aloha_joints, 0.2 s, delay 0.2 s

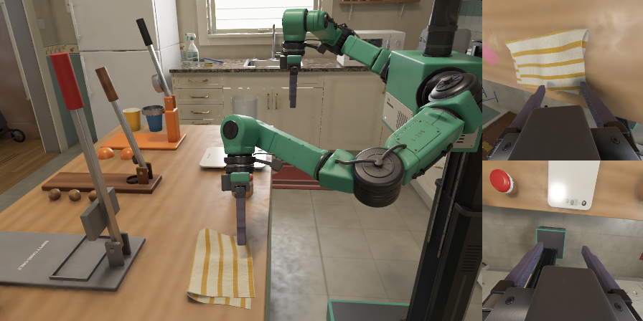R joints 114 50 -85 119 116 -102 73, 400 -132 220, 0 0 -100, 0 -100 0, 80. L joints 54 36 -52 85 41 -115 37, 518 317 32, -4 40 -91, 10 -91 -40, 72. Torso joints 777. Camera 445 932 485, 10 -91 -41, -99 -10 -2
[0.938, 0.636, -0.910, 1.491, 0.708, -2.014, 0.638, 0.90, 1.993, 0.867, -1.483, 2.075, 2.016, -1.787, 1.270, 1.00, 0.777]

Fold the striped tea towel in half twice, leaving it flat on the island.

[0.935, 0.682, -0.935, 1.546, 0.751, -2.012, 0.671, 0.90, 1.992, 0.866, -1.483, 2.073, 2.015, -1.787, 1.269, 1.00, 0.778]
